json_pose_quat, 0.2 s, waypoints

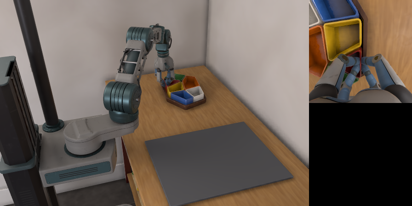R 508 441 47, 4 1 -100, -64 77 -2, 5, tips 0 -11 156, 12 0 156, 0 12 156, -11 0 157. Base. Camera 108 -991 834, 20 83 -52, 97 -25 -4
{"arm": {"position": [0.508, 0.441, 0.047], "rotation": [0.022, -0.340, 0.940, -0.004], "gripper": 0.005, "thumb": [0.000, -0.011, 0.156], "index": [0.012, 0.000, 0.156], "middle": [0.000, 0.012, 0.156], "ring": [-0.011, 0.000, 0.157]}, "base": [0.000, 0.000, 0.000]}

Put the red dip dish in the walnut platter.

{"arm": {"position": [0.508, 0.440, 0.048], "rotation": [0.023, -0.340, 0.940, -0.004], "gripper": 0.017, "thumb": [0.000, -0.017, 0.156], "index": [0.017, 0.000, 0.156], "middle": [0.000, 0.018, 0.156], "ring": [-0.017, 0.000, 0.157]}}
